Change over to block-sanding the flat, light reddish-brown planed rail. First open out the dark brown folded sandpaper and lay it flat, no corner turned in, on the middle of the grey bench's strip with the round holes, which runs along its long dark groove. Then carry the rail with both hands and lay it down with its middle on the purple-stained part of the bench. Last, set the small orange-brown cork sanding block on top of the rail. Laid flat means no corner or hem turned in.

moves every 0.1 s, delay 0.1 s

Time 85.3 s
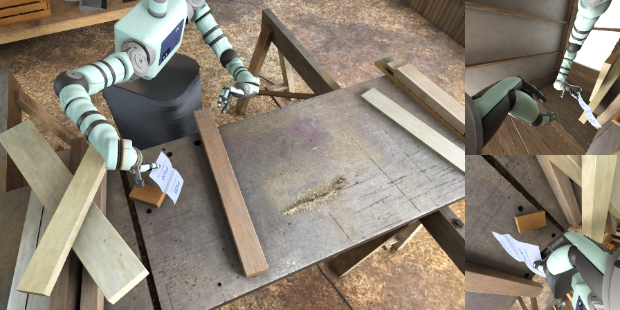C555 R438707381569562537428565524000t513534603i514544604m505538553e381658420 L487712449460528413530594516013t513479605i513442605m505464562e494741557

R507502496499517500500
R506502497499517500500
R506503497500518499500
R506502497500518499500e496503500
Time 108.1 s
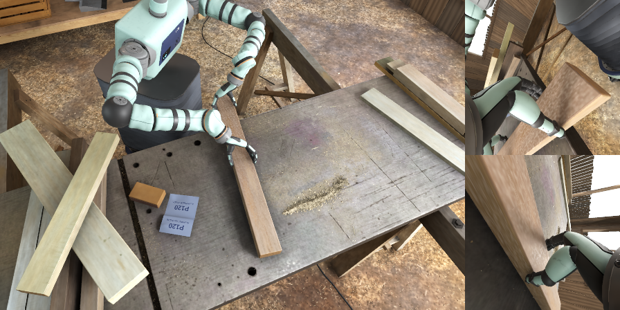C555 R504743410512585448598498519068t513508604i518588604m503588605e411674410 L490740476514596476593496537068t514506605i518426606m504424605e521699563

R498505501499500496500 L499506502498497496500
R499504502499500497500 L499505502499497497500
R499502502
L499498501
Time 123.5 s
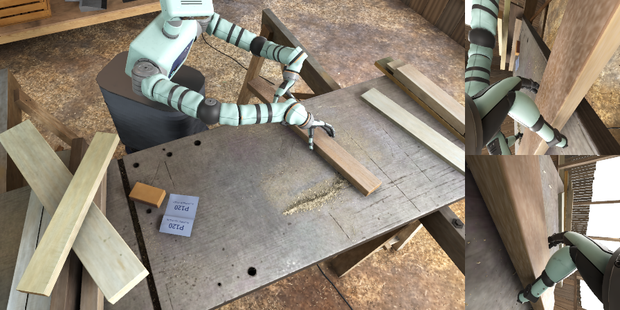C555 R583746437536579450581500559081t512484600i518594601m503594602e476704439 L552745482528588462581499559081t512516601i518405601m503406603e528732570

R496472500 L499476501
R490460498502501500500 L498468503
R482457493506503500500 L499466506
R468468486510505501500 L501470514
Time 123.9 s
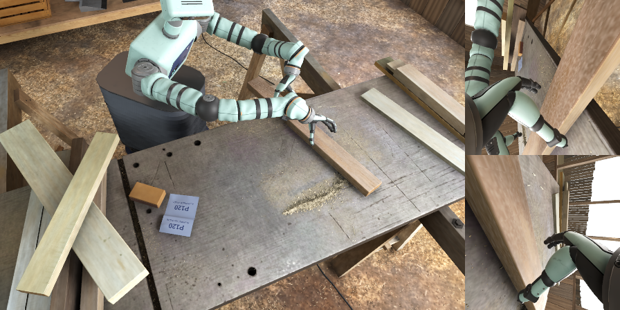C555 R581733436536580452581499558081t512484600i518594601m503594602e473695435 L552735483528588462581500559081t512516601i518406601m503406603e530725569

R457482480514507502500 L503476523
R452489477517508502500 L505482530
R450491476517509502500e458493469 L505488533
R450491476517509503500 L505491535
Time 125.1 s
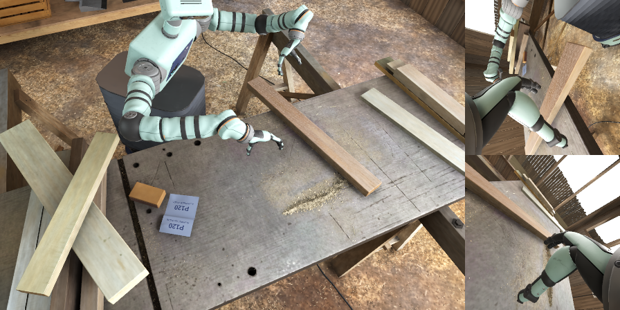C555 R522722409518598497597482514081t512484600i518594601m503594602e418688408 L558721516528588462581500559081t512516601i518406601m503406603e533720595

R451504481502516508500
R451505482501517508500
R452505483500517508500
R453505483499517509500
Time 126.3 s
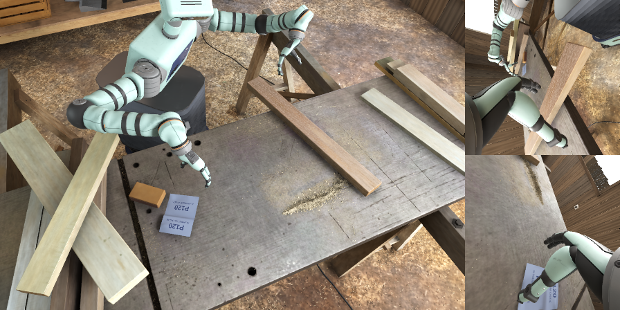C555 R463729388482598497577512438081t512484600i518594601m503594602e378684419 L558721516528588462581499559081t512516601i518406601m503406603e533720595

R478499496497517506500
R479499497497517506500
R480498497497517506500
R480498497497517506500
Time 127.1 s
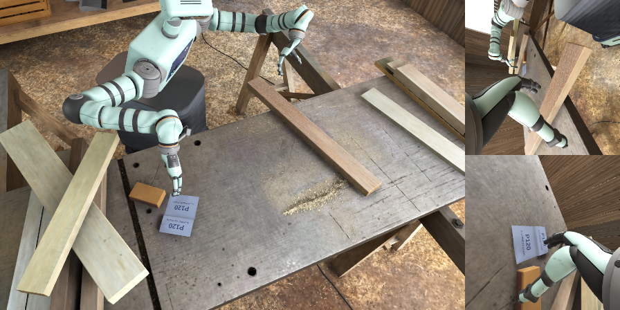C555 R445729384467594502534514407081t512484600i518594601m503594602e377681420 L558721516528588462581499559081t512516601i518406601m503406603e533720595

R481499498496517506500
R480498498497517505500
R480498497497517505500
R480499497497518506500
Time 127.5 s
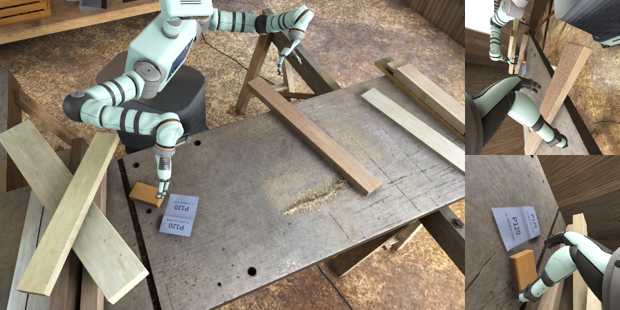C555 R435729382460591508504511401081t512484600i518594601m503594602e378679421 L558722516528588462581499559081t512516601i518406601m503406603e533720595

R480499497497518506500
R481499497497516505500
R482498498497515505500e506501497
R485498499498512504500
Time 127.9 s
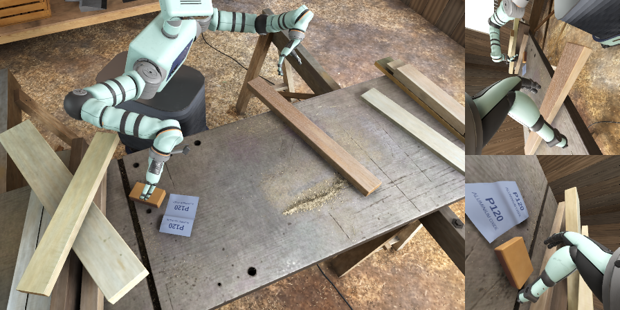C555 R426730381455588516477506403081t512484600i518594601m503594602e380677421 L558721516528588462581499559081t512516601i518406601m503406603e533720595

R491498499498508503500
R495498500
R498499501500501500500
hold
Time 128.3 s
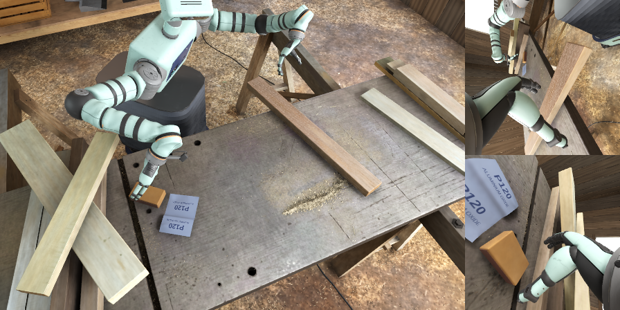C555 R423730380454587519467503406081t512484600i518594601m503594602e380677421 L558721516528588462581499559081t512516601i518406601m503406603e533720595

R499498501
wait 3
L500499502
hold
hold
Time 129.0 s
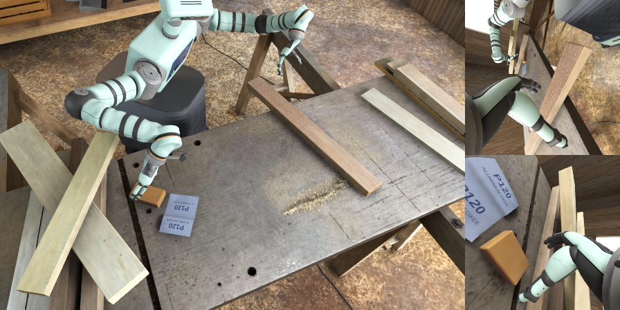C555 R423730380454587519467503406081t512484600i518594601m503594602e380677421 L558722516528588462581499559081t512516601i518406601m503406603e533720595

hold
R499508501t500503502i500497502m500496502
R499518501
R499523501t501505502i500496502m500497502
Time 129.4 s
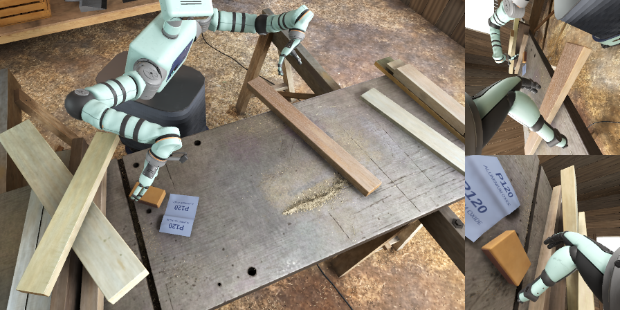C555 R423734380454587519467503406081t512486602i518592603m503591604e381677420 L558722516528588462581499559081t512516601i518406601m503406603e533720595

R499525501t501505502i500498501m500500501
R500522501t500510503i500495502m500498501
R500516501t500501500i500501500m501500500
R499512501t500504501i500497501m500497500
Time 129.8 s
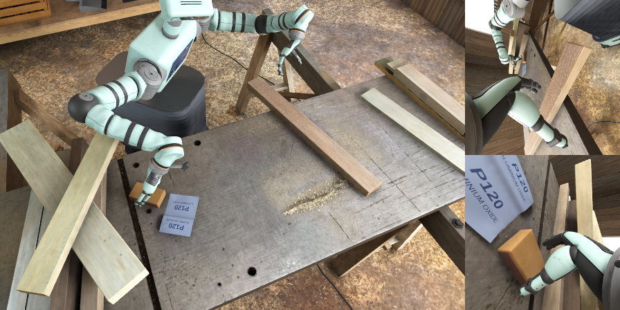C555 R423743380454587519467503406081t513493604i518588604m503590605e383679418 L558722516528588462581499559081t512516601i518406601m503406603e533720595

R499509502t500496499i500501500m500500501
Rt500500501i500499500m500499500
R499499501t500497499i500501500m500501500
hold
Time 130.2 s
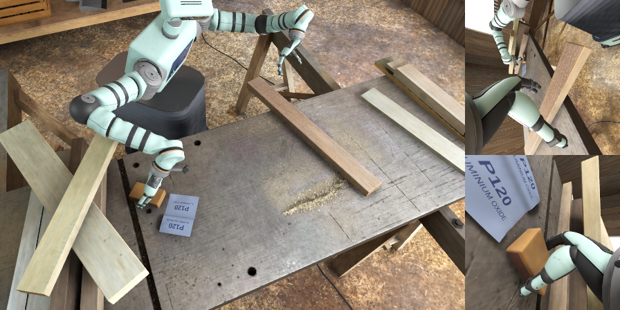C555 R423747381454587519467503406081t513491604i518588604m503589605e384679418 L558722516528588462581499559081t512516601i518406601m503406603e533720595

hold
Rt500504501i500498500m500496500
Rt500510501i500493501m500491500
Rt500513501i500490501m500487500
Rt500508501i500488500m500487500
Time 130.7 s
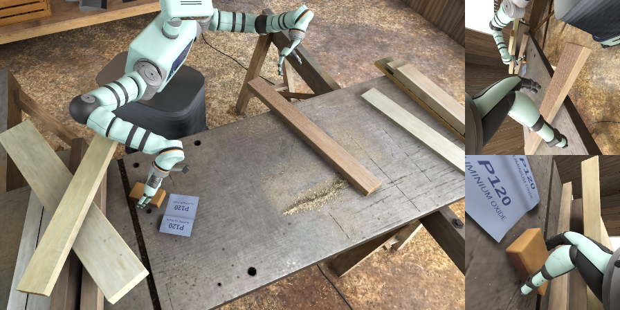C555 R423747381454587519467503406081t513493604i518586605m503586605e384679418 L558722516528588462581499559081t512516601i518406601m503406603e533720595

Rt500495500i500487500m500488500
Rt499520503i500499501m500499501
Rt501554494i500499501m500502500
Rt503559491i500494501m500499500
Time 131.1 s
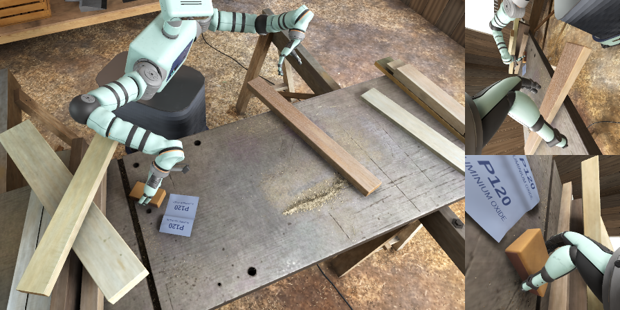C555 R423747381454587519467503406063t513498606i518574605m503574605e384679418 L558722516528588462581499559081t512516601i518406601m503406603e533720595

Ri500484501m500490499
Ri499481503
Rt504535492i499484503m500488501
Rt504532494i499486503m500490501
Rt504530495i499488503m500491501
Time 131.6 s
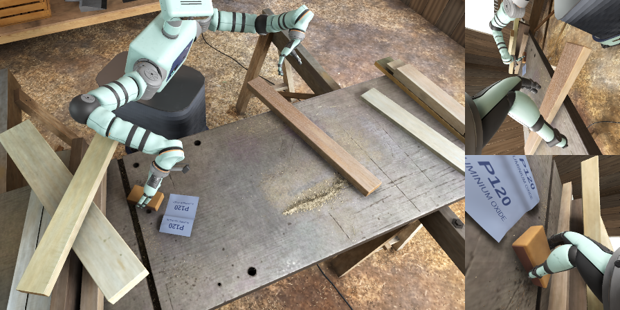C555 R423747381454587519467503406057t511517608i518587604m504586605e384679418 L558722516528588462581499559081t512516601i518406601m503406603e533720595

Rt504528495i499489502
Rt503527496m500491501
Rt503525496i500489502m500491500
hold
Rt502523496i500490503
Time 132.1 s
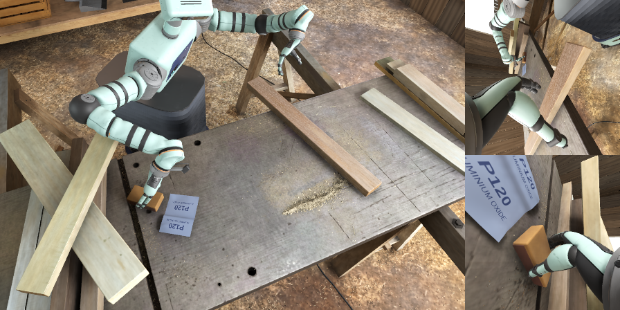C555 R423747381454587519467503406058t511519608i517589603m504588605e384679418 L558722516528588462581499559081t512516601i518406601m503406603e533720595

Rm500491501
Rt502522497i500491503
Rm500492501
Rt502524496i500488503m500491501
Rt503529495i500483504m500488501
Rt504535492i499477504m500484501
Rt505539489i499474503m500482500
Ri499477503
Rm499482500
hold
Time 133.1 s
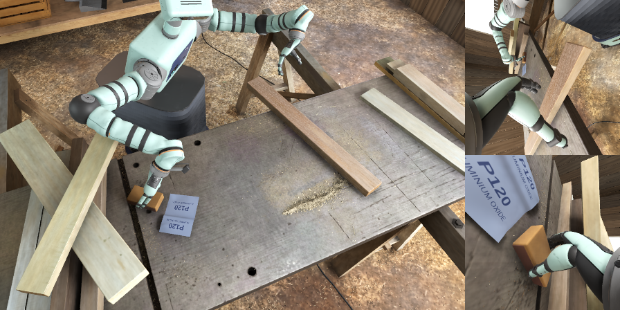C555 R423747381454587519467503406057t511518608i517588603m503587605e383679418 L558722516528588462581499559081t512516601i518406601m503406603e533720595

hold
R500495501
R500489501
R499483501 L499498501
R499478501e497501501
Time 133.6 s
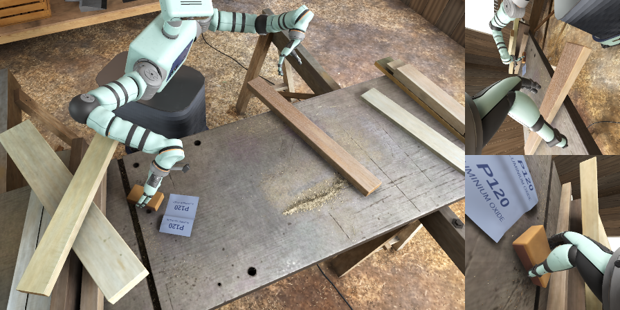C555 R423745381454587519467503406057t512518608i517588603m503587605e383679418 L558722516528588462581499559081t512516601i518406601m503406603e533720595

R499474501i500477503
R499474501
R499477501
R499482501
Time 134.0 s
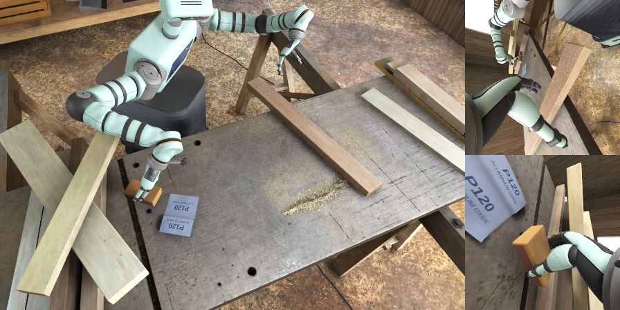C555 R423734381455587519467503406057t512518608i517588603m503587605e381677420 L558721516528588462581499559081t512516601i518406601m503406603e533720595

R499489501
hold
hold
hold
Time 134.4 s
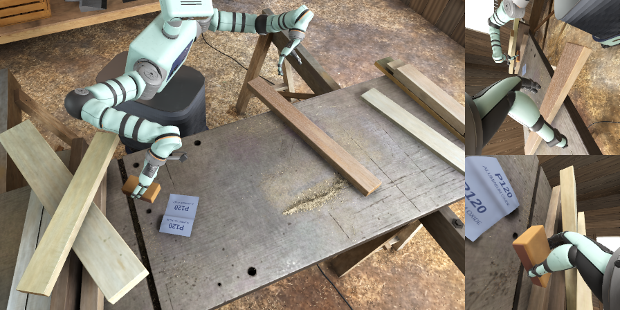C555 R423731381454587519467503406057t512518608i517588603m503587605e380677421 L558722516528588462581499559081t512516601i518406601m503406603e533720595

R505498502500496500500
R512497503500491500500
R517496504500487500500
R521496505500484500500
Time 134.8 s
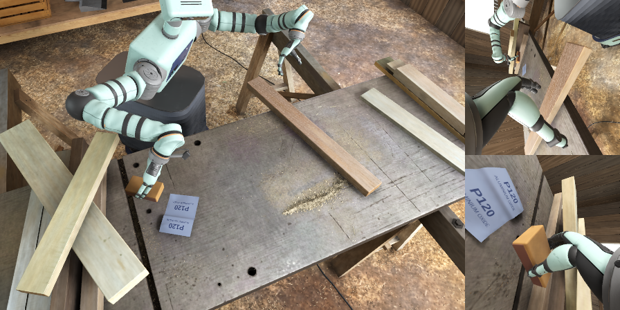C555 R427730381452587513479503402057t512518608i517588603m503587605e382678420 L558722516528588462581499559081t512516601i518406601m503406603e533720595

R523497505500482500500
R524497505500482500500t503540489i500476503
R524496505500482499500
R523496505500482499500
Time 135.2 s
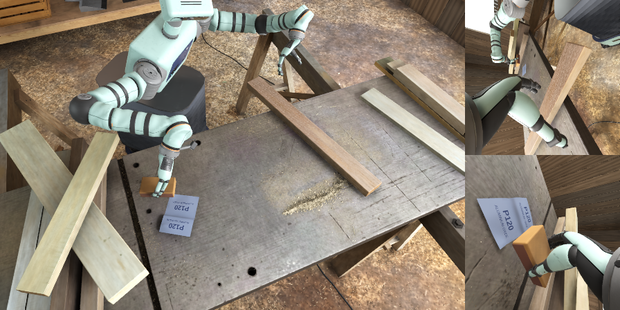C555 R438729382450587500506504400057t512518608i517588603m503587605e384680417 L558722516528588462581499559081t512516601i518406601m503406603e533720595

R523496506499482500500
R524495507500482500500
R525495508500482500500
R525495509500481499500
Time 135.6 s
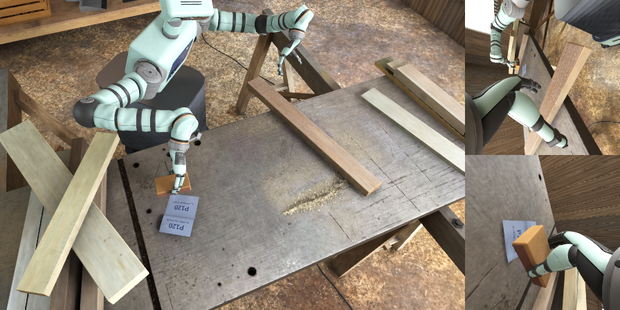C555 R448728384452587488530503405057t512518608i517588603m503587605e386681416 L558722516528588462581499559081t512516601i518406601m503406603e533720595

R526494511500481499500
R528493513500482500500
R530492516500482500500
R532491519500482499500
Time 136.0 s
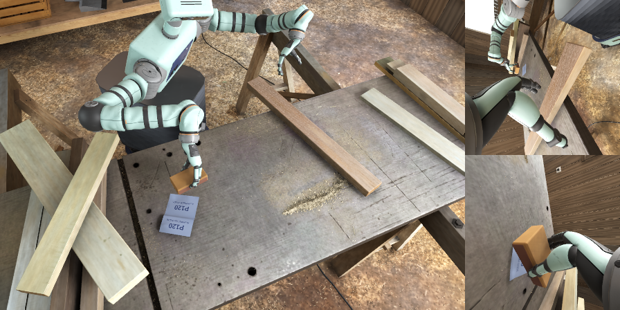C555 R463726389458587473559503419057t512518608i517588603m503587605e392683413 L558722516528588462581499559081t512516601i518406601m503406603e533720595

R535489524500482499500
R537487528500482500500
R538487530500482500500e534506492
R539486531500482499500
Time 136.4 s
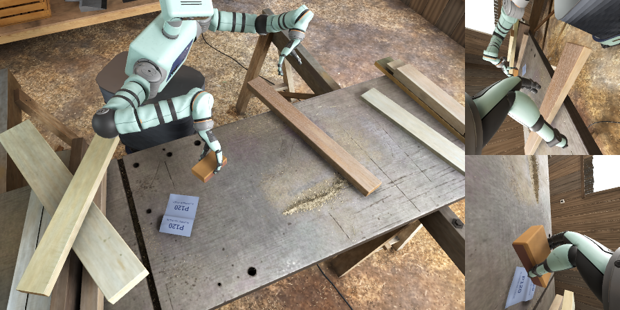C555 R480721400467587462579503439057t512518608i517588603m503587605e404686409 L558722516528588462581499559081t512516601i518406601m503406603e533720595

R539485531500482499500
R539487531500482500500
R539488532500481500500
R539489532500482499500
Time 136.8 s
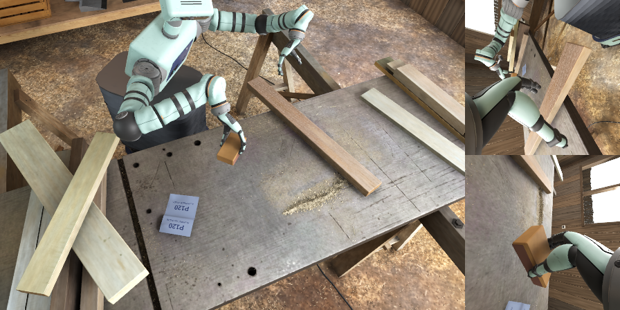C555 R496716412477587455592503460057t512518608i517588603m503587605e416688408 L558722516528588462581499559081t512516601i518406601m503406603e533720595

R538492532500482499500
R537495533501481500500
R537498534500481500500
R537501535500482499500
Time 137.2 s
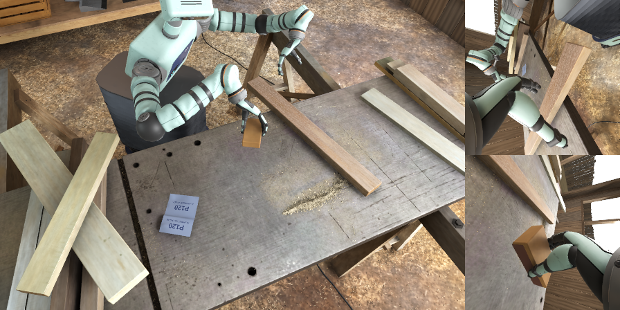C555 R514714426491587451599504488057t512518608i517588603m503587605e432690410 L558722516528588462581499559081t512516601i518406601m503406603e533720595

R536505535500482499500
R535508536500482499500
R534510536501482499500
R534512536501482499500
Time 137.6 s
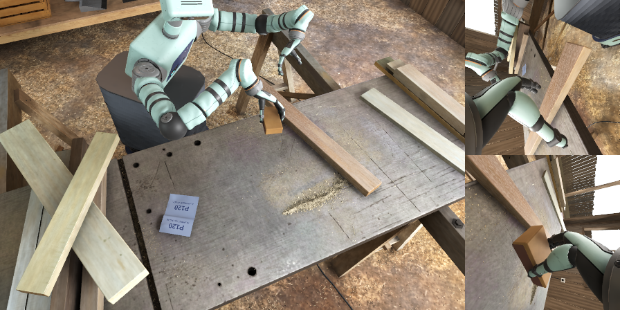C555 R531717442504587450599504515057t512518608i517588603m503587605e448695415 L558722516528588462581499559081t512516601i518406601m503406603e533720595

R534514536500482499500
R533515535500482499500
R533515535500482500500
R531516534501483500500
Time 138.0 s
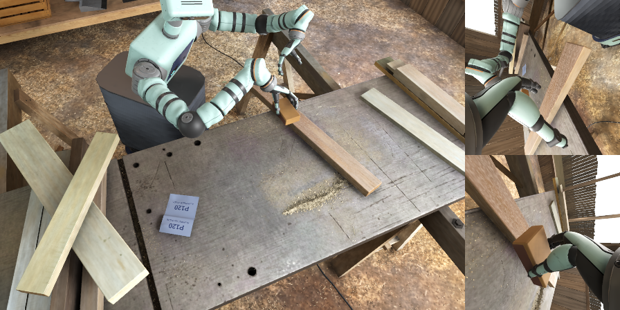C555 R549724460519587454589504545057t512518608i517588603m503587605e465704425 L558722516528588462581499559081t512516601i518406601m503406603e533720595

R524522526501487499500
R515527516500492499500
R506523507500496499500
R501515502
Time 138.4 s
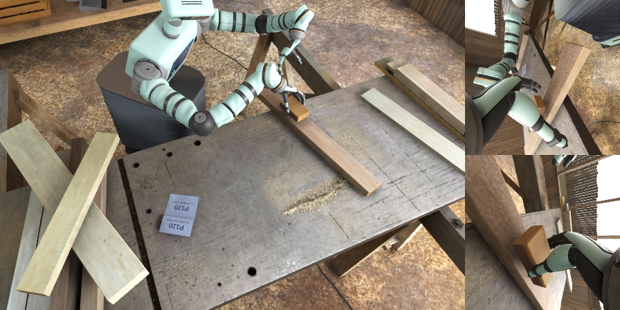C555 R557735469525587458582504557057t512518608i517588603m503587605e470712431 L558722516528588462581499559081t512516601i518406601m503406603e533720595

R499509500
R498506500
R498503500
hold
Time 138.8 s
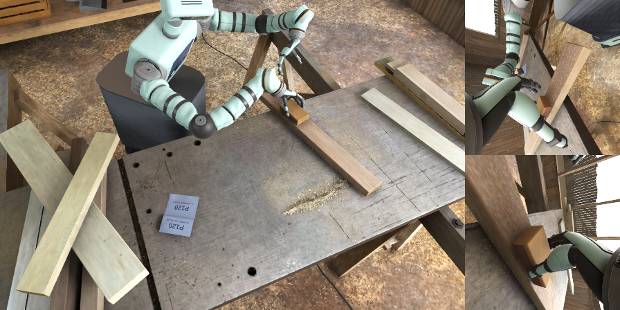C555 R557738469526587458582503557057t512518608i517588603m503587605e470714431 L558722516528588462581499559081t512516601i518406601m503406603e533720595

hold
Rt501521497i500488503m500491501
Rt501500500i500500501m500499500
R499499499t500499500i500501500m500501500
Rt501499500i500501500m500502500
Rt501499500i500501500m500503500
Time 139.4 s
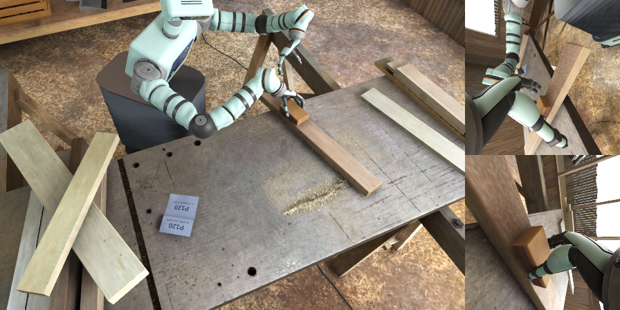C555 R557738469526587458582503557061t511515608i517590603m503588605e470714431 L558722516528588462581500559081t512516601i518406601m503406603e533720595

Rt501499500i500502500m500503500
Rt501495498i500504499m500507497
Rt502493495i500507496m500512493
Rt501486495i501510493m501514491
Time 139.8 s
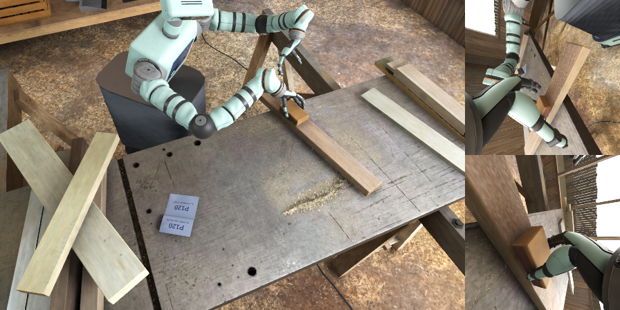C555 R557738469526587458582503557069t512513607i517595602m503593603e470714430 L558722516528588462581500559081t512516601i518406601m503406603e533720595

Rt500479497i501513489m501513490
Rt500479498i500513490m501510492
Rt500487499i500509492
Rt500494499i500502498
